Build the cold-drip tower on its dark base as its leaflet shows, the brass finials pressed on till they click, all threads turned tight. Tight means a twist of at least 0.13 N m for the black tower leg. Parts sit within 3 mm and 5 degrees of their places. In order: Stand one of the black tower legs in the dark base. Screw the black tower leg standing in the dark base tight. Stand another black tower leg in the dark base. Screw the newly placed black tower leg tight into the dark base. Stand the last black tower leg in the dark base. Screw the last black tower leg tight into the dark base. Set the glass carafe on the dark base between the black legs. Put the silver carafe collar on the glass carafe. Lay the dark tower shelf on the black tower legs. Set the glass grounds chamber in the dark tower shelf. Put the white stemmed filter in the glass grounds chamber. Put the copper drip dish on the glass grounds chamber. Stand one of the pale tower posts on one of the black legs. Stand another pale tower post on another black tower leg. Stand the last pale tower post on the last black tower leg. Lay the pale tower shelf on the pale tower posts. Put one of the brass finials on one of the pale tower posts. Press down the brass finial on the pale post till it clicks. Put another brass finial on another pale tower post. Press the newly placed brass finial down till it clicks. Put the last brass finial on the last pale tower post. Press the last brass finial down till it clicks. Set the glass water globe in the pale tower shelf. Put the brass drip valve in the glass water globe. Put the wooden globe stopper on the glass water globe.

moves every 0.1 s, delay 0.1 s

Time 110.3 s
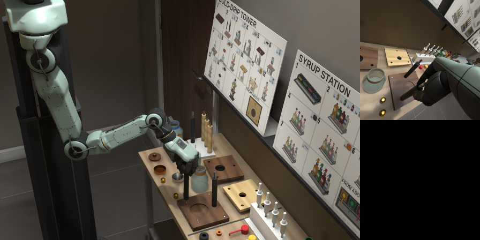C532 R503829680500600500590500456007t520537648i521572650m508554576r486552567e394803691

R500506500
R500505500
R500505500
R499506500
R499506500
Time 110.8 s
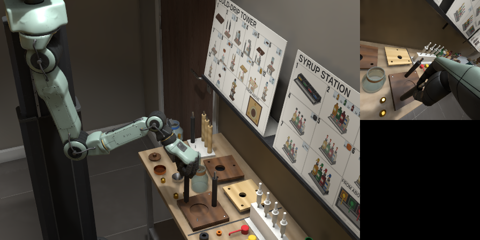C532 R504832679500600500590500456007t520537648i521572650m508554576r486552567e393803691

R500503500
hold
R500500500500500500500t504516496i502487496
hold
hold
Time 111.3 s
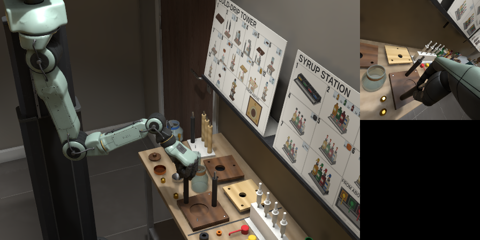C532 R503834679500600500590500456008t519536648i521571650m508554576r486552567e393803691

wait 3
Rt504519495i503484495
R501500501t504521494i503482494
R501500501501500499500i503482493
hold
R501500501500500500500
hold
